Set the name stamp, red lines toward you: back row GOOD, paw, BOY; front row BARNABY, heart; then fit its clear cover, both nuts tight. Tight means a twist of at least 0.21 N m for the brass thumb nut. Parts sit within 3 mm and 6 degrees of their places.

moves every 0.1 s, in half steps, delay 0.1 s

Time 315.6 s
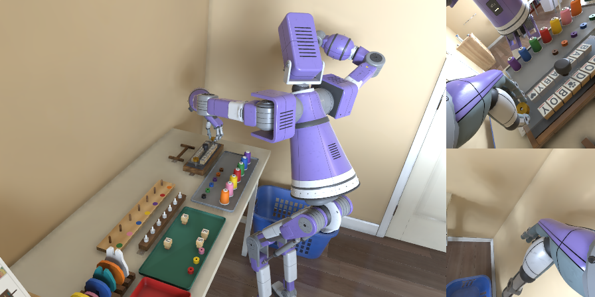C529 R602624706500600500439500580096t515488623i521606624m504606625r487607622e682593653 L501705650501600501414500552020t516471624i524436625m507436625r489457556e493638598

hold
L502500499498498501500t499487496i499506498m499506497
L502500499498492501500t500495499i500502499m500502499
L502500499498480501500t500501500i500499500m500499500
L502500499500464500500t500501500i500498500m500498500
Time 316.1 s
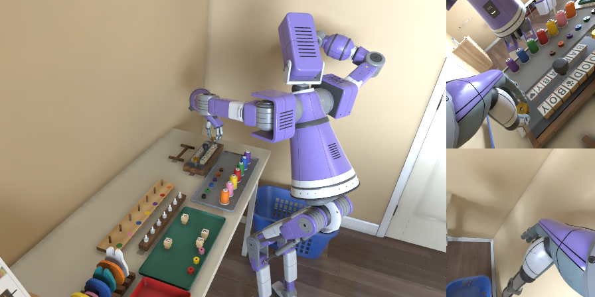C529 R602624706500600500439500580096t515488623i521606624m504606625r487607622e682593653 L501705650500600500415500552020t516472624i525436625m506436625r489457556e493638598

L502500499500430500500t500501500i500498500m500498500e453496442
L499500498500398500500t500501500i500497500m500497500
L498500497500382500500t501503499i500496500m500496500e434492390
L499500498500380500500
L500500500502386499500t500502500i500497500e457478400
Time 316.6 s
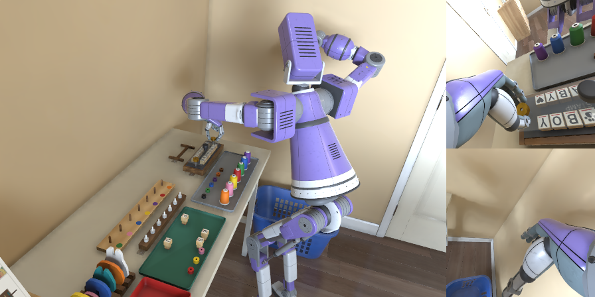C529 R602624706500600500439500580096t515488623i521606624m504606625r487607622e682593653 L501705650499600499401499487028t515475624i525432625m506432625r489457556e482637581

L500500500502394499500r500502505
L499500498502410499500i499499500r500501505e479454450
L500500500502426499500r501501505
L500500500502440499500r501501504
L502500499500444500500r500501504
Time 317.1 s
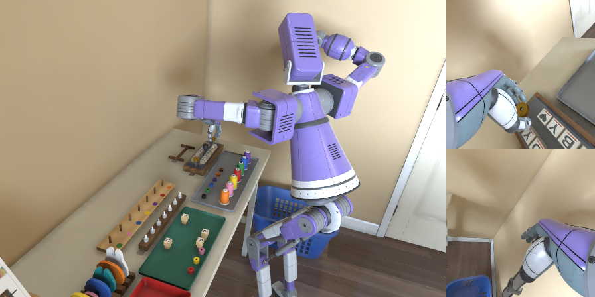C529 R602624706500600500439500580096t515488623i521606624m504606625r487607622e682593653 L501705650499600499446499416032t516477624i524430625m506430625r490459561e474628565

L503500498500444500500e497498488
L502500499500438500500r500500502e498534480
L497500499500432500500
L497500502500428500500
L499500503501412502500r500500501
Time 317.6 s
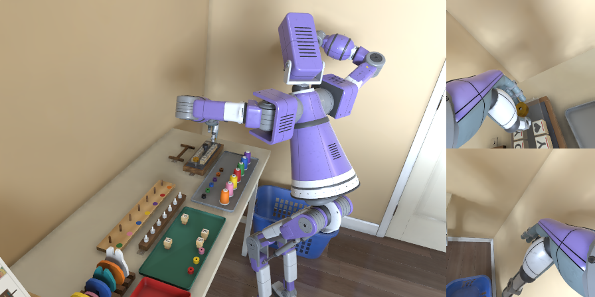C529 R602624706500600500439500580096t515488623i521606624m504606625r487607622e682593653 L501705650500600499496499400032t515477624i524429625m506430625r490460565e474629561

L499500503501394502500
L499500503503380501500e525540569
L499500503501378502500
L500498500499400503500
L502500499498426501500e530520559
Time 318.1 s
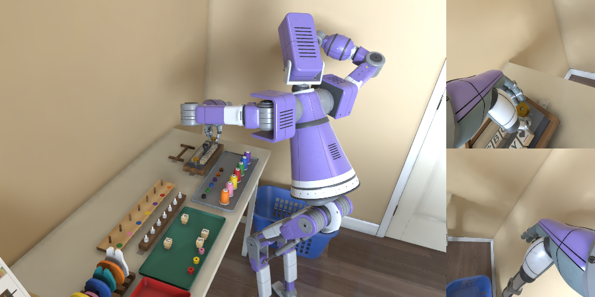C529 R602624706500600500439500580096t515488623i521606624m504606625r487607622e682593653 L501705650501600500578500437032t515477624i524429625m506430625r490460566e478639573

L500500500498458501500
L500500500498484501500
hold
L500502500500500500500
hold
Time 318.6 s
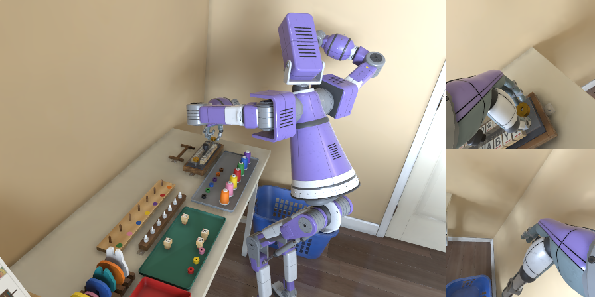C529 R602624706500600500439500580096t515488623i521606624m504606625r487607622e682593653 L501704650500600500595500468032t515477624i524429625m506430625r490460566e483642581

Lt500499500i500501500m500501500
L500500500500502500500t500495500i500504500m500504500
L500500500500506500500
L500500500500510500500t500496500i500504500m500504500
L500500500500516500500t500496500i500504500m500504500
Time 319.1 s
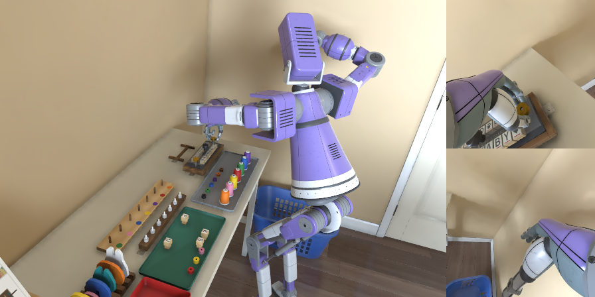C529 R602624706500600500439500580096t515488623i521606624m504606625r487607622e682593653 L501705650500600500594500466025t515473624i524433625m506433625r490460566e483642581

L500500500500524500500t500501500i500504500m500502500
L500500500500534500500t500498500i500501500
L500500500500562500500t500490498i499503499m500503499r500500498e477480453
L500500500500596500500t501483495i499506498m500506497r500500497
L499500498499616498500t501481494i499508498m500508497e467458422
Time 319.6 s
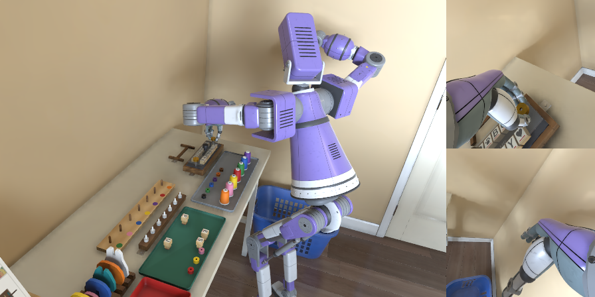C529 R602624706500600500439500580096t515488623i521606624m504606625r487607622e682593653 L501705650500600499575500434021t516472625i523435625m506435625r490460565e479640575

L499500498499616498500i499509498m500509497r500500497
L500500500502602499500t499483495r500500497e484456458
L500500500502580499500
L500500500501570497500r500500497e498454504
L500500500499566498500
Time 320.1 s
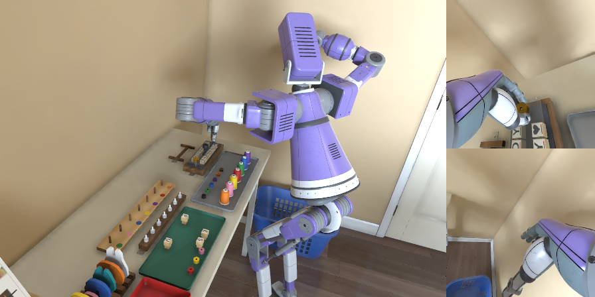C529 R602624706500600500439500580096t515488623i521606624m504606625r487607622e682593653 L501705650499600499496499400019t517470624i524436625m506435625r490460561e474630561

L498500501500562500500
L498500501500560500500t498482494r500499498e501520502
L501500502500558500500e503554501
L502500499500558500500t494482494r500499498e505564501
R500500500 L500500500500482500500e499478503
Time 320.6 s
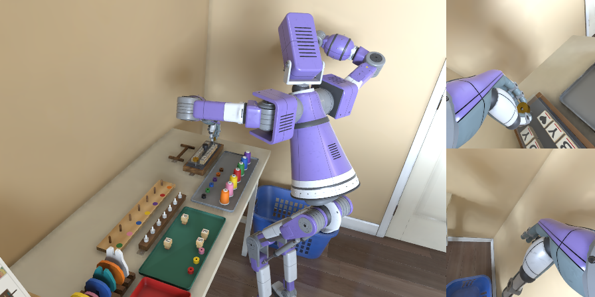C529 R602624706500600500439500580096t515488623i521606624m504606625r487607622e682593653 L501705650499600499446499416019t520471624i523436626m506437625r490459557e474629563

hold
Lt494482494m500506498r500498499
hold
hold
L500500500500498500500t499490497i499504498m500504498
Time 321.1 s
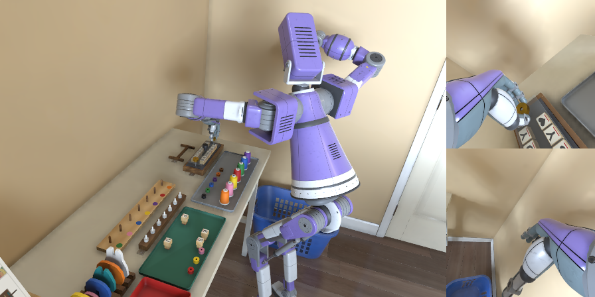C529 R602624706500600500439500580096t515488623i521606624m504606625r487607622e682593653 L501705650500600499458499409019t516471624i524436625m506436625r490457556e474627564

L500500500502496499500t500499500i500501500m500501500r500501500
L500500500502496499500t500501500i500499500m500499500
L500500500500496500500t500501500i500498500m500498500
L500500500500488500500t500502500i500498500m500498500
L501498502500480500500t500502500i500497500m500497500
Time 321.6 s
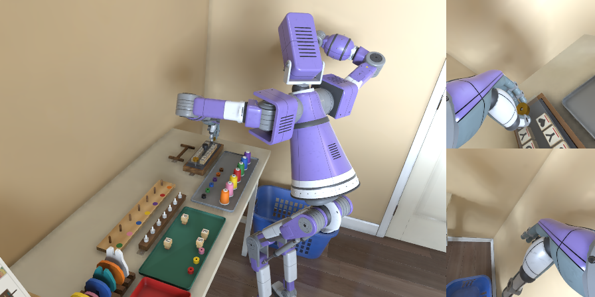C529 R602624706500600500439500580096t515488623i521606624m504606625r487607622e682593653 L501705650500600500461500408024t516473625i524434625m506434625r490458556e474626563

L500498500500478500500t499504500i500496500m500496500r500501504
L500498500500482500500r500501505
Lt499502500r500501505
Lr500501506
Lr500501505
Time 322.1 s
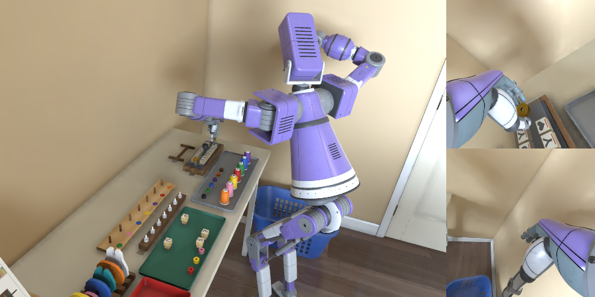C529 R602624706500600500439500580096t515488623i521606624m504606625r487607622e682593653 L501704650500600500474500403032t515477625i524430625m506430625r490459561e474625563

hold
Lt500496500i500503500m500503500r500500502
Lt500494500i500505500m500505500
Li500505500m500505500
Lt500495500i500505500m500505500
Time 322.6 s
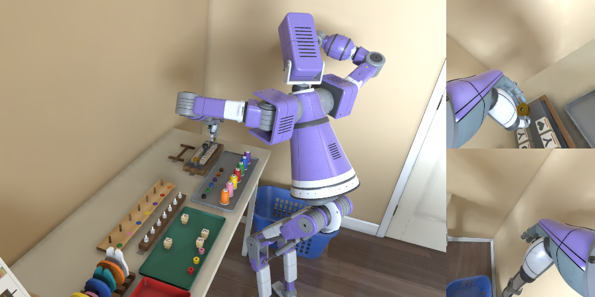C529 R602624706500600500439500580096t515488623i521606624m504606625r487607622e682593653 L501704650500600500474500403025t515473625i524433625m506433625r490460566e474625563

Lt500500499i500505500m500505500
Lt500498499i500501499m500501499
Lt501485496i499506498m500506497r500500499
Lt503472491i498511496m499511495r500500497
L500500500500502500500t504465486i497516494m499515493
L501500502500504500500t504467486r500500497
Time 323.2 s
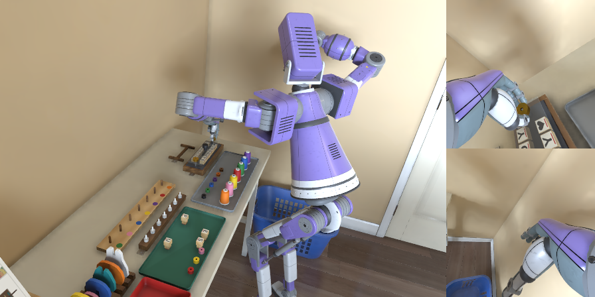C529 R602624706500600500439500580096t515488623i521606624m504606625r487607622e682593653 L501705650500600500474500403019t515471624i524436625m506436625r490460564e474625563

L499500503501508502500i497517494m500516493r500500497
L499498503501512502500
L499498503500516500500r500500497e501494506
L501500502500520500500
L501500502500524500500m499515493r500499497
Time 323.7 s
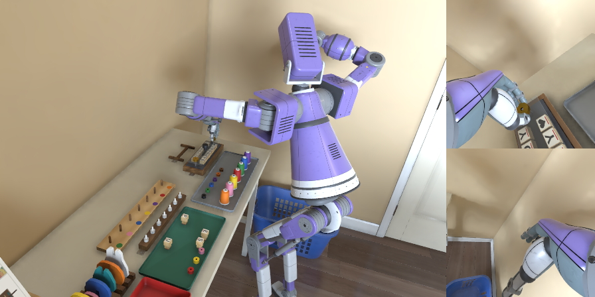C529 R602624706500600500439500580096t515488623i521606624m504606625r487607622e682593653 L500705650500600500464500407018t517470624i523436625m507437625r490460560e474625563

L503500501500528500500
L503498501500530500500
L503500501500528500500t499468486m499513494r500499498
L503500501500528500500
L500498500500528500500t496468486r500499499
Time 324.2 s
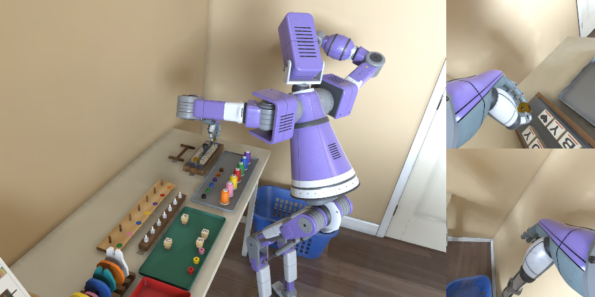C529 R602624706500600500439500580096t515488623i521606624m504606625r487607622e682593653 L500705651500600500443500418018t520470624i523436625m505439624r490458556e474629564

L501500502500528500500
L501500502500522500500
L500498500500514500500t495468487r500499500
L500498500500510500500
L501500502500510500500t493468486
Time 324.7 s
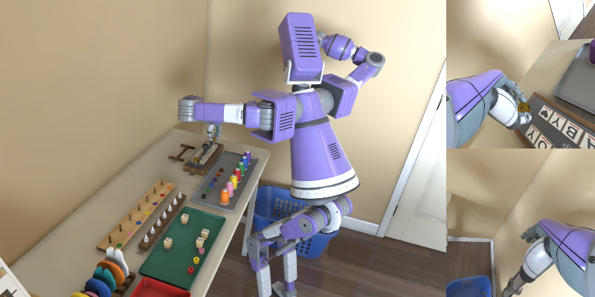C529 R602624706500600500439500580096t515488623i521606624m504606625r487607622e682593653 L500705650500600500429500430017t520470624i523435625m505439624r490457556e475632566

L501500502500510500500
L500498500500510500500
L500500500500510500500
L501500502500510500500t492469486e502496508
L501498502500510500500
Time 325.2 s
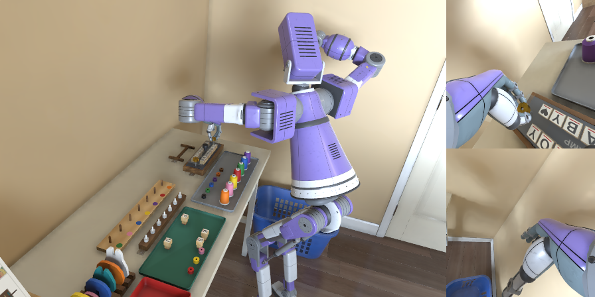C529 R602624706500600500439500580096t515488623i521606624m504606625r487607622e682593653 L501705650500600500424500435017t519470624i523436625m504439624r490457556e476634567

L501498502500510500500
L501500502500510500500
L500500500501510502500t492468486
L500500500500498500500
Lt491468486
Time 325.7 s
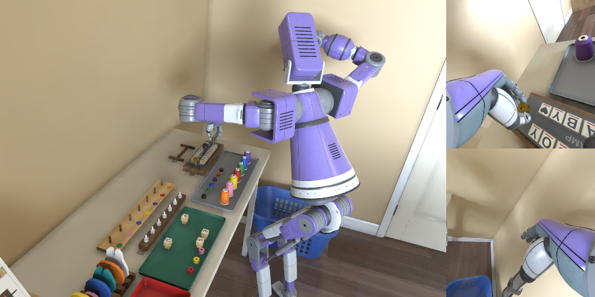C529 R602624706500600500439500580096t515488623i521606624m504606625r487607622e682593653 L501705650500600500419500441018t518470624i523436625m504439624r490457556e476633569

hold
hold
hold
hold
L501500502500508500500
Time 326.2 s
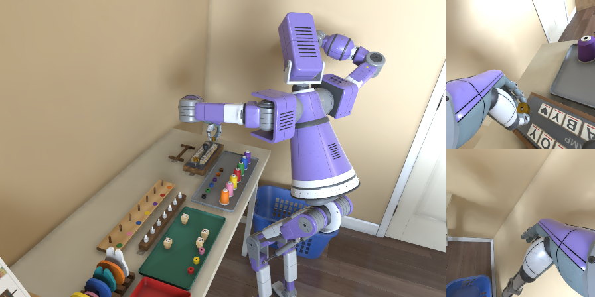C529 R602624706500600500439500580096t515488623i521606624m504606625r487607622e682593653 L501705650500600500421500439018t515470624i523436625m504438625r490457556e476633568

L501500502500514500500
L501500502500516500500t492469486m501513494
L501500502501514502500
L501500502500514500500
L500500500500516500500
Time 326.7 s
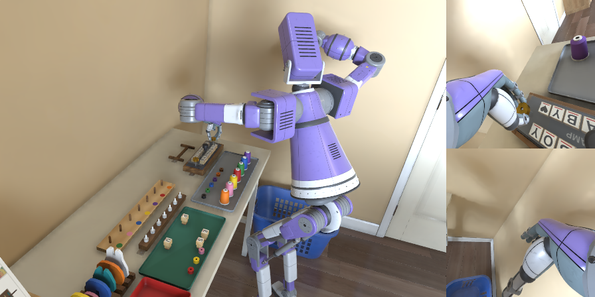C529 R602624706500600500439500580096t515488623i521606624m504606625r487607622e682593653 L501705651500600501415500447015t506468623i523436625m505439624r490457556e477634570

Lt517475490i498518494m500513494
L499498498500498500500t515491498
Lt514490497i498514495m500511495
Lt513489496i497514495m499512495
Lt513488496i497514495m498514494
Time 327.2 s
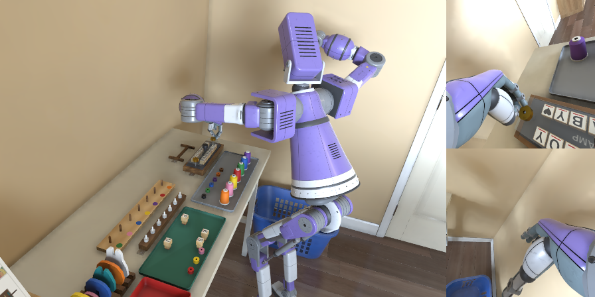C529 R602624706500600500439500580096t515488623i521606624m504606625r487607622e682593653 L502704652501600501414501450000t505447616i523443624m507443624r490457556e477635572

Lt512488495i498515494m498515493
Lt512488495i498515494m499517492
Lt512487494
L493502497
L495500499498498504500i498515494m498518491
L496494500t511487494
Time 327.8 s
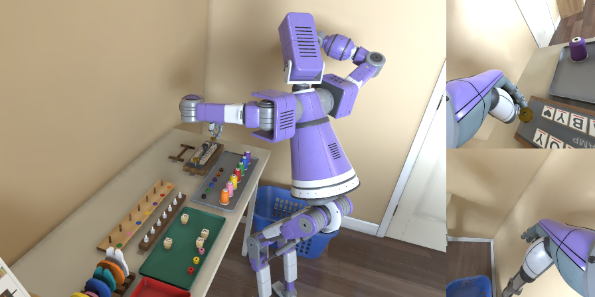C529 R602624706500600500439500580096t515488623i521606624m504606625r487607622e682593653 L503704652501600501413501450000t507446617i522446624m507442626r490457556e477635572

L496486500
L496474500t512485493i499514494m500518490
L495466499t512486493m501518490
L497476499t511485493m498519490
Lt509484492m494520490
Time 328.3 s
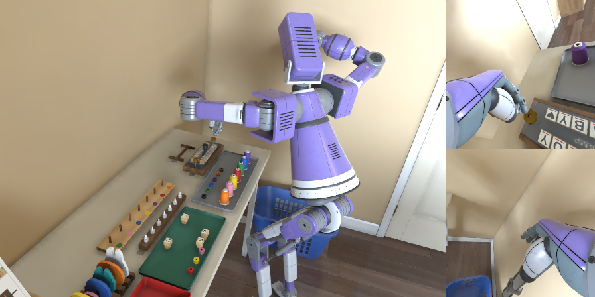C529 R602624706500600500439500580096t515488623i521606624m504606625r487607622e682593653 L502699652499600500414500449000t509446618i521459620m510442626r490457556e477632572

hold
L500494500t509486493i499501500m494520490
L500474500t507501500i502490504m495509494r500501502
L501452497500496500500t504528505i503471506m498488499r500501505
L508432490500480500500t501545505i504462505m497473500r500504508
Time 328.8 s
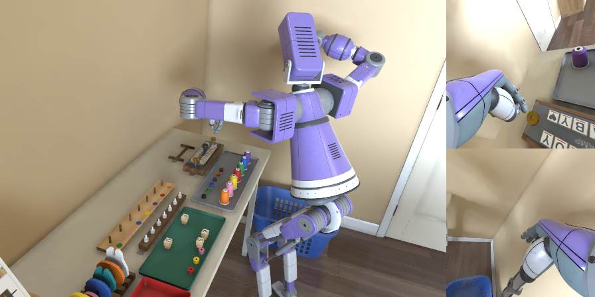C529 R602624706500600500439500580096t515488623i521606624m504606625r487607622e682593653 L502695652499600500414500449000t509447618i522454622m508441627r490457557e477631572

L515422479500462500500t502541504i502472502m500475500r500502507e484442449
L521428469500444500500t503525501i500482500m499483500r500501505e484428435
L527438463500434500500m499494499e489428432
L530450461499428498500e494438436
L531468463501430497500t500500501m500500499e500454449
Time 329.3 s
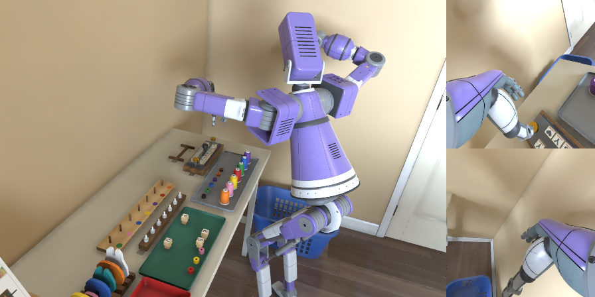C529 R602624706500600500439500580096t515488623i521606624m504606625r487607622e682593653 L507677645499600500443499418062t515492624i524416626m507414626r490460566e474616559

L531488463501432497500e500476461
L530498464499432498500e496508474
L528500465499430498500e495522491
L526500466500430500500e498514508
L520498474502444499500
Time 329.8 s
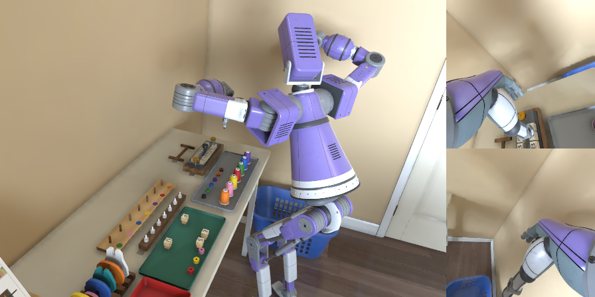C529 R602624706500600500439500580096t515488623i521606624m504606625r487607622e682593653 L515675636500600499501499400062t515492625i524415626m507415625r490460566e473613550

L515500482502462499500
L507498491500480500500
hold
hold
hold
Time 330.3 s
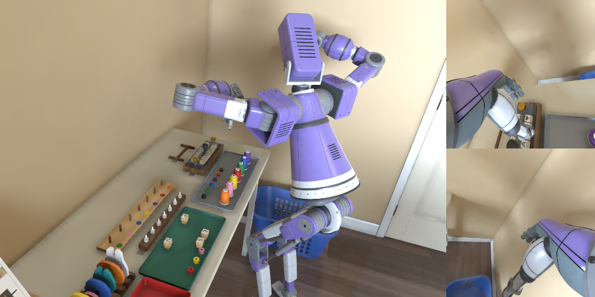C529 R602624706500600500439500580096t515488623i521606624m504606625r487607622e682593653 L517674632500600500525500403062t515492625i524415626m507415625r490460566e473613552

hold
hold
hold
hold
hold
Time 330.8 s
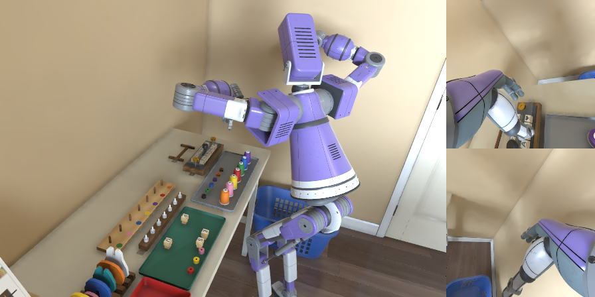C529 R602624706500600500439500580096t515488623i521606624m504606625r487607622e682593653 L517674632500600500525500403062t515492625i524415626m507415625r490460566e473613553

hold
hold
hold
hold
hold
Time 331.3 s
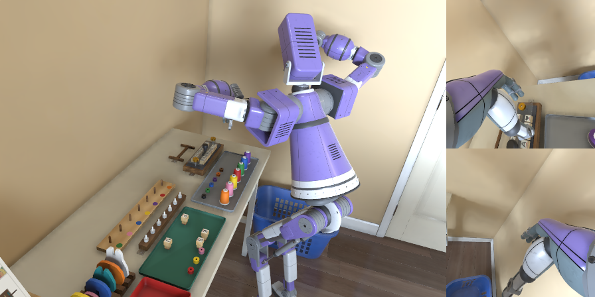C529 R602624706500600500439500580096t515488623i521606624m504606625r487607622e682593653 L517674632500600500525500403062t515492625i524415626m507415625r490460566e473613553

done
